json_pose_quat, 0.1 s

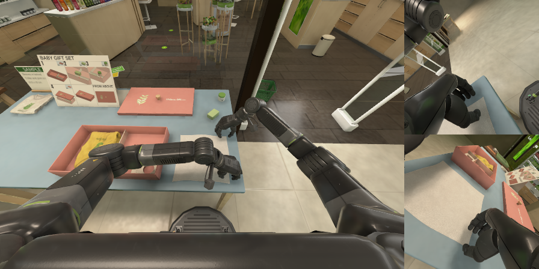R 504 -123 35, 0 0 -100, 3 100 0, 32, tips 15 23 124, 21 70 125, 4 70 125, -12 71 122, -28 73 109. L 280 -114 32, 0 -2 -100, 3 100 -2, 32, tips 15 -23 124, 21 -70 125, 4 -71 125, -12 -71 122, -28 -73 109. Base. Head 0 52. Camera 75 -1 615, 60 0 -80, 0 -100 0
{"right": {"position": [0.504, -0.123, 0.035], "rotation": [0.002, 0.016, 1.000, -0.002], "gripper": 0.032, "thumb": [0.015, 0.023, 0.124], "index": [0.021, 0.070, 0.125], "middle": [0.004, 0.070, 0.125], "ring": [-0.012, 0.071, 0.122], "little": [-0.028, 0.073, 0.109]}, "left": {"position": [0.280, -0.114, 0.032], "rotation": [0.001, -0.017, -1.000, 0.009], "gripper": 0.032, "thumb": [0.015, -0.023, 0.124], "index": [0.021, -0.070, 0.125], "middle": [0.004, -0.071, 0.125], "ring": [-0.012, -0.071, 0.122], "little": [-0.028, -0.073, 0.109]}, "base": [0.000, 0.000, 0.000], "head": [-0.002, 0.909]}

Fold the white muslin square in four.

{"right": {"position": [0.503, -0.122, 0.023], "rotation": [0.002, 0.012, 1.000, -0.002], "index": [0.021, 0.071, 0.125], "middle": [0.004, 0.071, 0.124]}, "left": {"position": [0.276, -0.111, 0.021], "rotation": [0.001, -0.017, -1.000, 0.018], "index": [0.021, -0.071, 0.125]}}
